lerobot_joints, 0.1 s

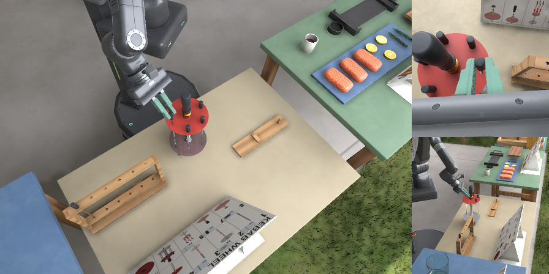R joints 64 34 93 56 35 91, 354 -446 305, 63 -20 -75, -31 -95 0, 13. Torso joints 527. Base. Camera 587 -812 1000, -13 43 -89, 93 36 3
{"j1.pos": 64.2, "j2.pos": 34.0, "j3.pos": 92.8, "j4.pos": 56.3, "j5.pos": 35.3, "j6.pos": 91.4, "grip.pos": 11, "t1.pos": 527.4, "forward.pos": 0.0, "left.pos": 0.0, "turn_left.pos": 0.0}

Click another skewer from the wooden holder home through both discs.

{"j1.pos": 64.6, "j2.pos": 36.3, "j3.pos": 93.2, "j4.pos": 59.5, "j5.pos": 34.2, "j6.pos": 87.2, "grip.pos": 0, "t1.pos": 527.5, "forward.pos": -0.1, "left.pos": -0.2, "turn_left.pos": 0.0}
